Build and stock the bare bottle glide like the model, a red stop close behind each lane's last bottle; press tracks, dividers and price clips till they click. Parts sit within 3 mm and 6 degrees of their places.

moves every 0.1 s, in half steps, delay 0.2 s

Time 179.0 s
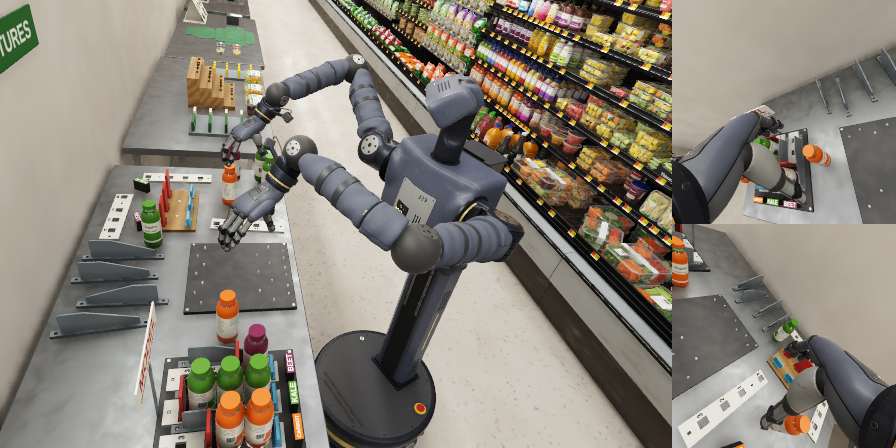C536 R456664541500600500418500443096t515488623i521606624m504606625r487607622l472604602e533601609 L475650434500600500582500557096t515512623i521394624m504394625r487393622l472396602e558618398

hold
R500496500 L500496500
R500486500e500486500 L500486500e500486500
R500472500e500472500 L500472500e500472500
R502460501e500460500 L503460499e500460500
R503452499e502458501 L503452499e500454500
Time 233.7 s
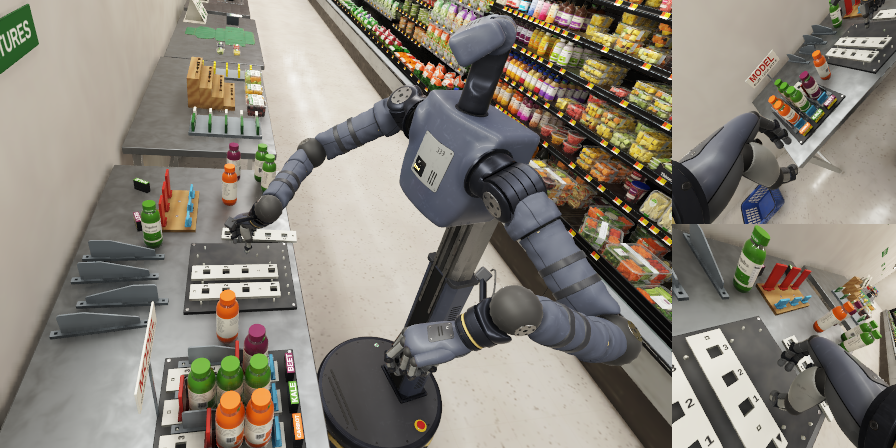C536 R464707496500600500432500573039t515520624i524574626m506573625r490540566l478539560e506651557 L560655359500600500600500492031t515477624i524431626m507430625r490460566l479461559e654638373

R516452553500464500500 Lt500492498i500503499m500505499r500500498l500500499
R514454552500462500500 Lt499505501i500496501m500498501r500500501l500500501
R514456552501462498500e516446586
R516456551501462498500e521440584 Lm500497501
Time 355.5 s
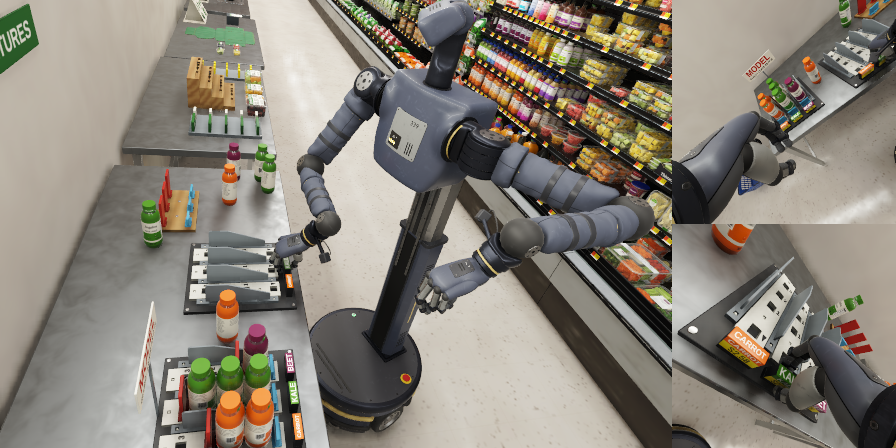C536 R497723488496598521402500482019t513528624i523561625m506562625r490543556l478542551e507674562 L577652396501600501599499516018t515470624i524436625m506437625r490459566l479461559e674603427

R483420514498502499500t502497500i501506500r500498506l500499504e469482510
R464412532496506498500t501500500r500499504e463480525
R447420551495510498500l501498504e461478542
R436432564496512500500r500500502e463476553
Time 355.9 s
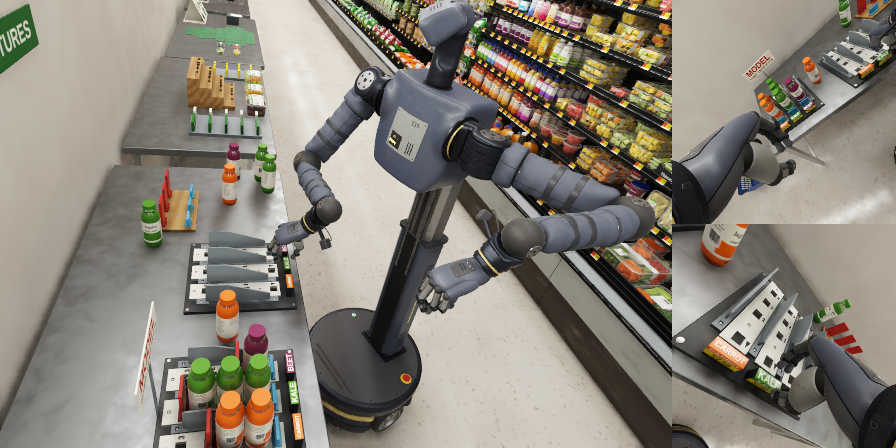C536 R494708491497598519401500484032t515523624i524569625m506569625r490541562l478541555e502670565 L577652395501600501599499516018t515470624i524436625m506437625r490459566l479461559e674603427

R430444569496514500500r500500502l501499503e466474561
R426452572496512498500r500500502e468474567
R423462573496508498500r500500502e471470575
R421470574497506501500e477466582
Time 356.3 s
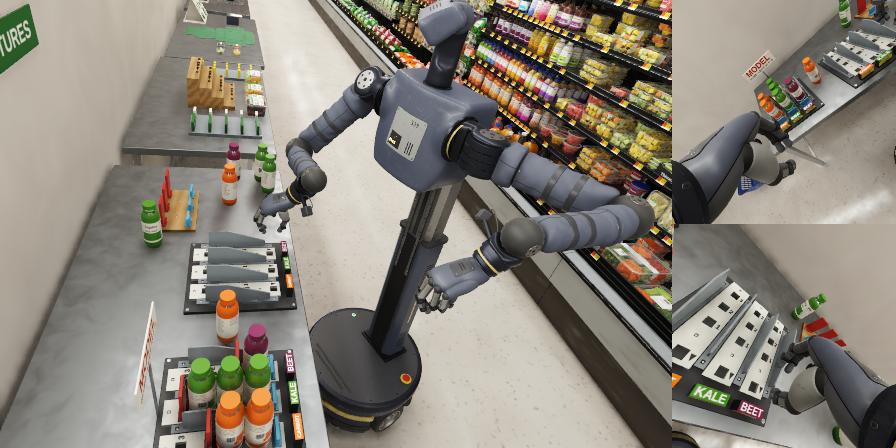C536 R479695505499599516400501493031t515523624i524569625m506570625r490541564l479539559e494665578 L577652396501600500599499516018t515470624i524436625m506437625r490459566l479461559e674603427

R417480577496502500500r500500502e482462588
R416488579496498500500e489458594
R417496577496496500500e495454594
R417502577496494500500e499450590
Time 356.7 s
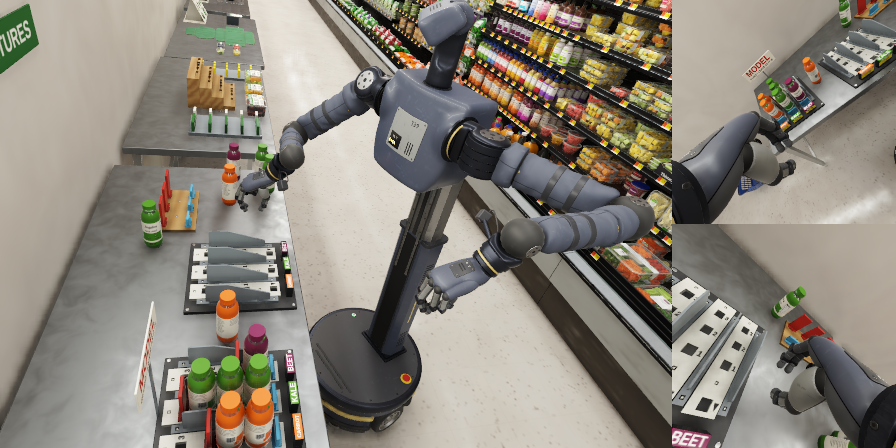C536 R462690521500599513400501494031t515523624i524569625m506570625r490541566l479539559e490657596 L577652396501600501599499516018t515470624i524436625m506437625r490459566l479461559e674603427

R417508577494492499500
R415510576494492499500
R415512576496492500500
R417514577496494500500
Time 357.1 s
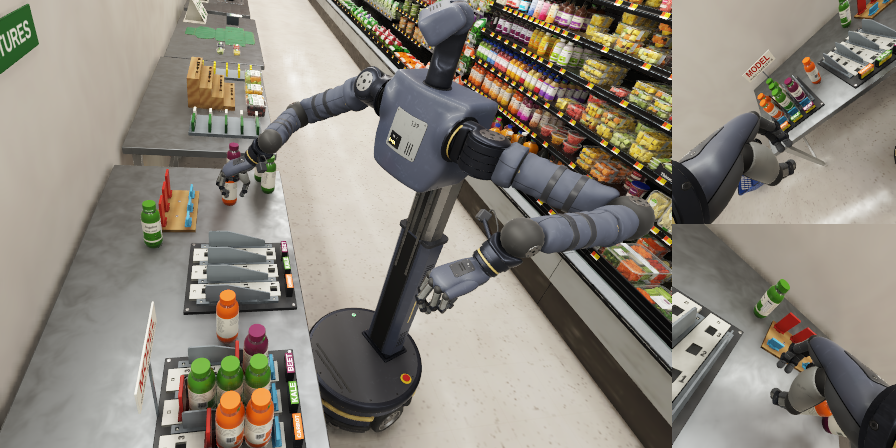C536 R444692537500600509401501489031t515523624i524569625m506570625r490541566l479539559e491646614 L577652396501600501599499516018t515470624i524436625m506437625r490459566l479461559e674603427

R417516577496494500500
R417516577496494500500
R417518577496494500500
R420522576496494500500e500476515
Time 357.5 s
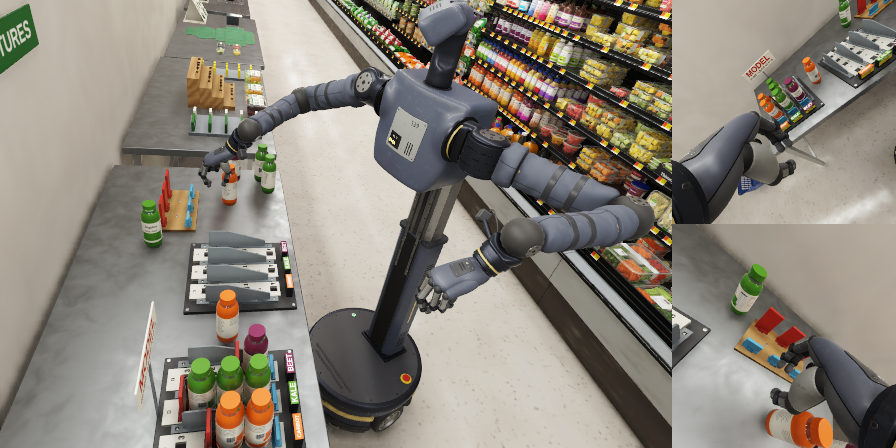C536 R426695554500600506401501484031t515523624i524569625m506570625r490541566l479539559e493638624 L577652396501600500599499516018t515470624i524436625m506437625r490459566l479461559e674603427

R421530574496496500500e496484505
R424538571496496500500
R435552561496496500500
R449562545
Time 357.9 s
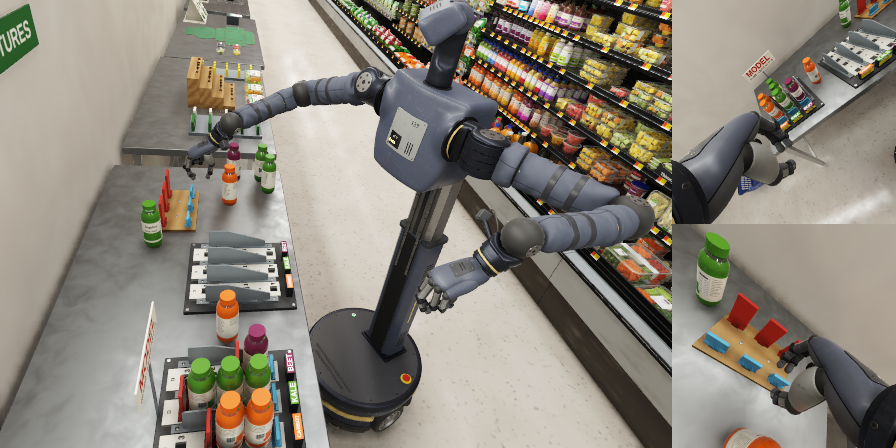C536 R409701570501600502402501481031t515523624i524570625m506570625r490541566l479539559e492635625 L577652396501600500599499516018t515470624i524436625m506437625r490459566l479461559e674603427

R471556524
R490542508500500500500
R499524502
R501512498
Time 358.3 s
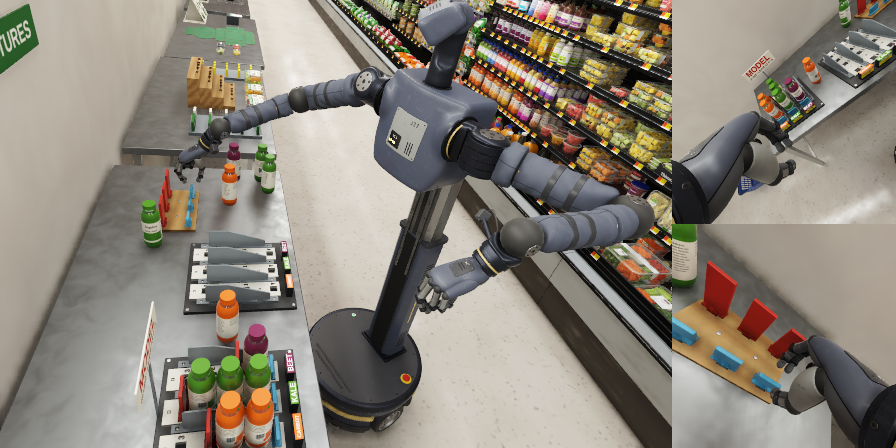C536 R402712576501600501402501480031t515523624i524570625m506570625r490541566l479539559e491639621 L577652396501600500599499516018t515470624i524436625m506437625r490459566l479461559e674603427

hold
hold
R500500500
hold
R500502500t500503500i500497500m500497500
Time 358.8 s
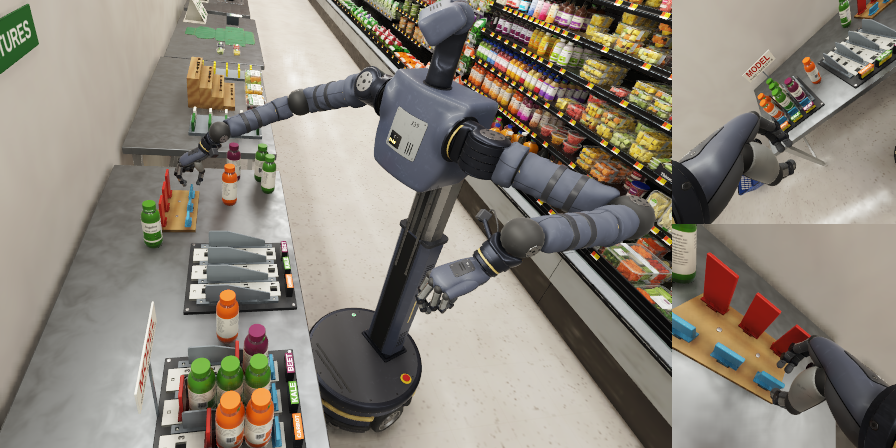C536 R402714576501600501402501480031t515523624i524570625m506570625r490541566l479539559e491640620 L577652396501600500599499516018t515470624i524436625m506437625r490459566l479461559e674603427

R501516498497500501500i500496500m500496500
R502532495497500503500t500504500i500496500
R502536496i500496500m500496500
R501528498t500503500i500496500m500496500
R500514500i500496500
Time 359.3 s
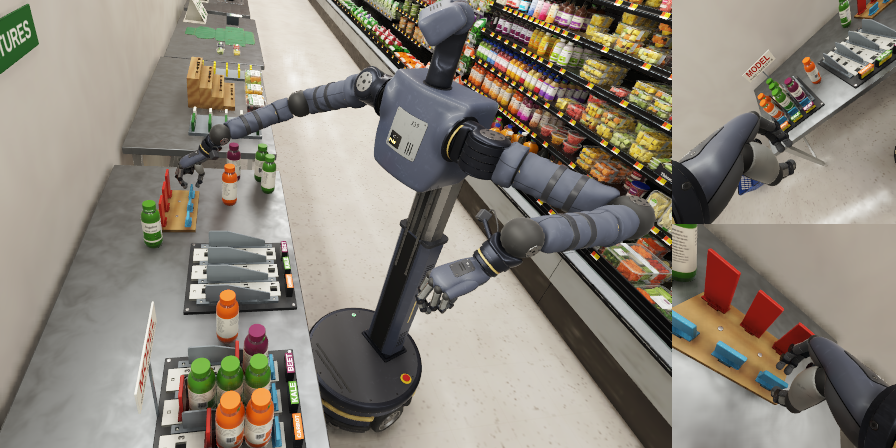C536 R402718575500600499402500480024t515527624i524566625m506566625r490541566l479539559e491643618 L577652396501600500599499516018t515470624i524436625m506437625r490459566l479461559e674603427

Rt500503500i500496500m500496500
Rt500503500i500496500m500496500
Rt500503500i500496500m500496500
Rt500503500i500495500m500496500
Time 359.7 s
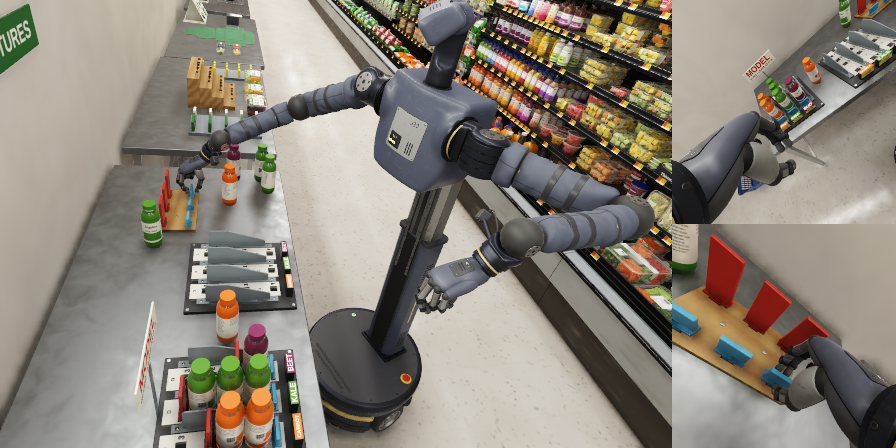C536 R402721575500600500402500480016t515529624i524561625m506561625r490541566l479539559e492644617 L577652396501600500599499516018t515470624i524436625m506437625r490459566l479461559e674603427

Rt500503500i500495500m500496500
Rt500503500i500495500m500496500
Rt500503500i500495500m500496500
Rt500499501i500499500m500496501
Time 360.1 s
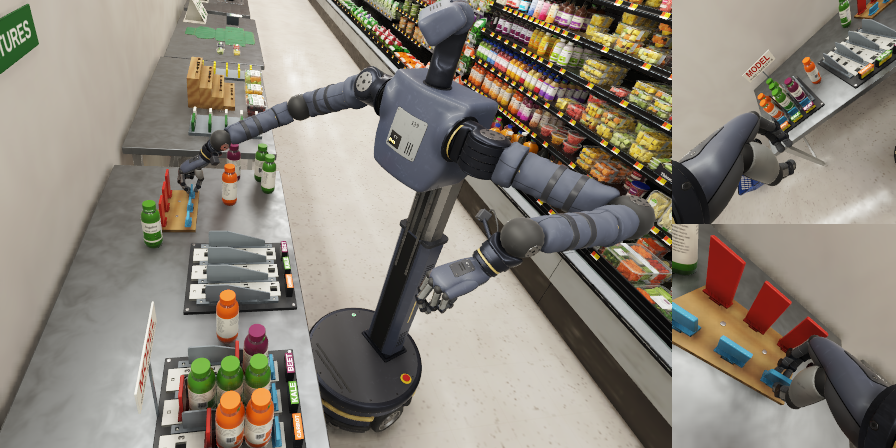C536 R402721575500600500402500480008t515533624i524555625m506556625r490541566l479539559e492644617 L577652396501600500599499516018t515470624i524436625m506437625r490459566l479461559e674603427

Rt500502499i499498499m500500499
R500496500t501510497i498496498m500498498r500500498l500500499
R501474498t501517494i498493497m500495496r500500497l500500497
R505448494t502517495i498492497m500493497l501500497
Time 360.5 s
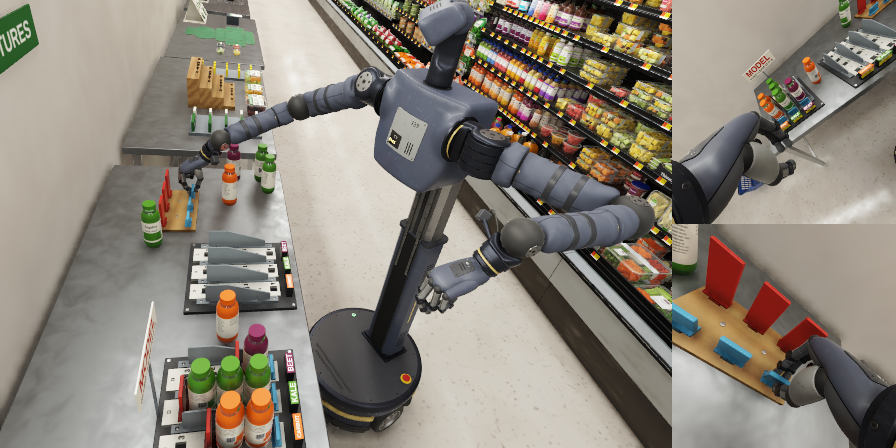C536 R402721576500600500402500480006t515533624i524553625m506554625r490541566l479539559e491644618 L577652396501600500599499516018t515470624i524436625m506437625r490459566l479461559e674603427

R528434473i498491497r500500497
R552434449r500500497l501501498
R567446434m499492496l500500498
R572462427i498491496r500500497l500500498
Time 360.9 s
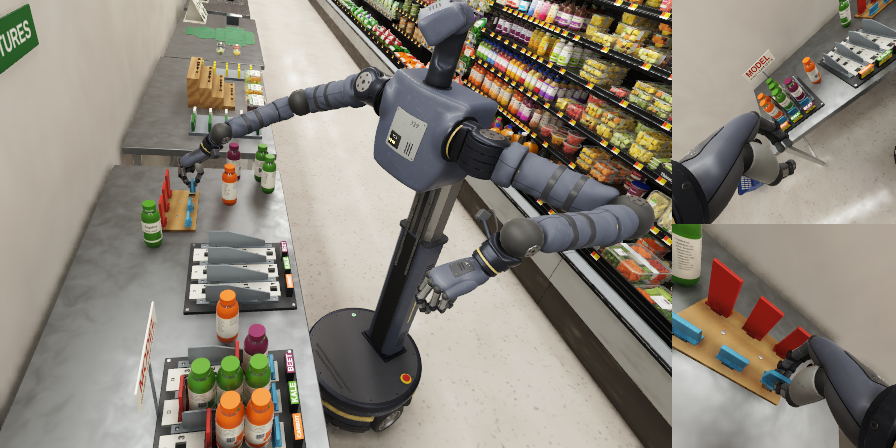C536 R406710571500600499402499480003t515536624i523553626m507554625r490541563l479539556e493639623 L577652396501600500599499516018t515470624i524436625m506437625r490459566l479461559e674603427

R576472422l500500498
R576478422r499500497l500501498e500508496
R580486424
R581490427501502498500
